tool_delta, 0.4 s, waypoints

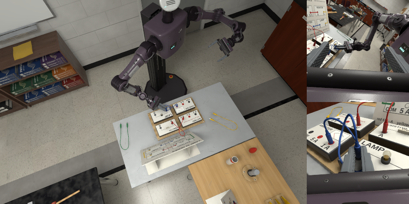R -16 1373 584, 85 25 -47, -49 0 -87, 11. L 348 1046 861, -83 7 -55, -52 -43 74, 110. Base. Camera 1437, -7 90 43, 100 8 0

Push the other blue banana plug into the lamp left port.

R491499501500494500489 L500500500500500500500 B500500500
